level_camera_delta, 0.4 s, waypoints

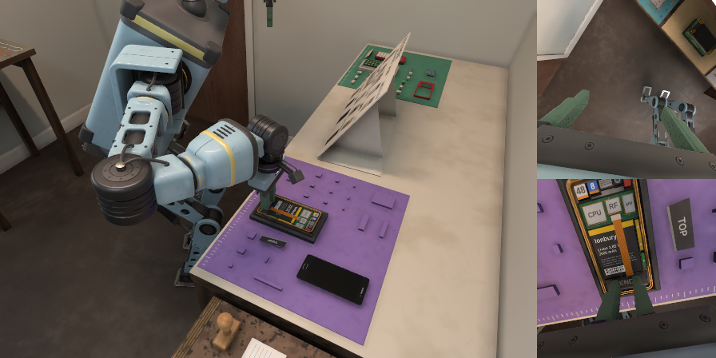R 0 656 629, 1 100 0, -46 1 -89, 20. L 5 481 1452, 0 100 0, 1 0 -100, 110. Base. Camera 689, 0 68 74, 100 0 0

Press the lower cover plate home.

R502482493498511502501 L501500499500500500500 B500500500
